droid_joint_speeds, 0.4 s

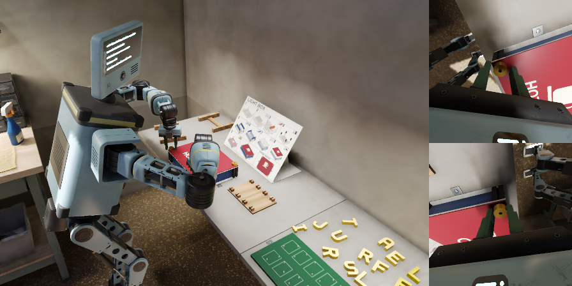R joints 99 64 -81 128 91 -78 -27, 383 -223 950, 0 26 -97, -100 1 0, 25. L joints 109 26 -91 117 -93 89 148, 385 62 948, 0 0 -100, 84 -55 0, 37. Torso joints 445. Base. Camera -192 -1281 1842, 46 73 -51, 85 -53 1

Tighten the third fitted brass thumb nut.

[0.00, 0.00, 0.00, 0.00, 0.00, 0.00, 0.00, 1.00, 0.00, -0.01, 0.00, 0.00, 0.00, 0.01, 0.01, 0.85, 0.000, 0.000, 0.000, 0.000]
